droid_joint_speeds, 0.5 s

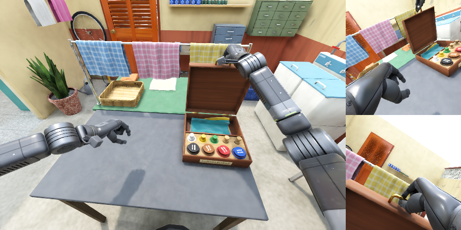R joints 71 23 -43 66 20 -37 38, 774 -184 1226, 71 16 -69, 70 -2 72, 0, tips 15 42 124, 17 51 124, 7 45 63, -10 42 56, -22 41 51. L joints 35 80 -50 129 50 -33 50, 414 236 1021, 18 -33 -93, -93 24 -27, 10, tips 15 -29 124, 15 -64 125, 6 -43 74, -10 -40 66, -21 -39 59. Torso joints 375. Base. Head 5 42. Camera 78 8 1473, 74 6 -67, 9 -100 0

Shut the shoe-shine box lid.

[-0.25, 0.21, 0.08, 0.63, -0.14, -0.30, 0.20, 1.00, 0.000, 0.000, 0.000, 0.000, 0.000, 0.000, 0.000, 0.000, 0.000, 0.000, 0.000, 0.000, 0.000, 0.000, 0.000, 0.00, 0.00, 0.00, 0.00, -0.01, 0.00, 0.00, 0.89, 0.000, 0.000, 0.000, 0.000, 0.000, 0.000, 0.000, 0.000, 0.000, 0.000, 0.000, 0.000, 0.000, 0.000, 0.000, 0.002, 0.000, 0.000, 0.000, 0.00, 0.00]
